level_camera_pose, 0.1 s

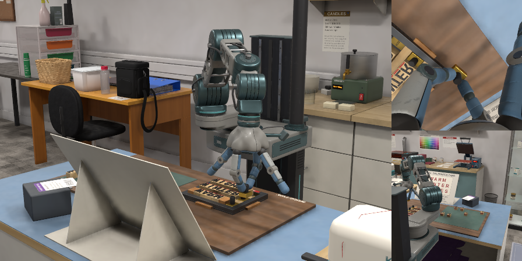R 129 478 1332, -4 100 -7, -65 -8 -75, 12, tips 0 -15 158, 120 0 142, 0 15 158, -120 0 142. Base. Camera 585, 0 24 97, 100 1 0
R532619583496600493435492425012t500500500i500500500m500500500r500500500 B500500500

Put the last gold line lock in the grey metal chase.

R537620597493599490434488426000t500502500m500496499
